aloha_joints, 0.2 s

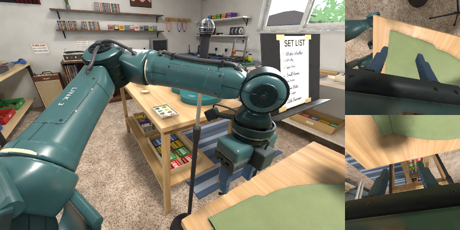R joints 106 27 -104 46 -57 77 -45, 658 -194 941, 20 38 -90, -89 46 0, 62. L joints 116 29 -99 112 113 -86 144, 370 68 921, 0 0 -100, 89 -46 0, 62. Torso joints 249. Base. Head 35 28. Camera 104 52 1205, 72 51 -47, 57 -82 0
[2.026, 0.500, -1.722, 1.957, 1.970, -1.494, 2.507, 0.56, 1.846, 0.463, -1.812, 0.804, -1.001, 1.336, -0.791, 0.56, 0.249, 0.000, 0.000, 0.000, 0.612, 0.490]

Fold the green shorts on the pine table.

[2.022, 0.500, -1.725, 1.959, 1.965, -1.490, 2.508, 0.56, 1.841, 0.460, -1.813, 0.799, -1.002, 1.337, -0.794, 0.56, 0.249, 0.000, 0.000, 0.000, 0.612, 0.490]
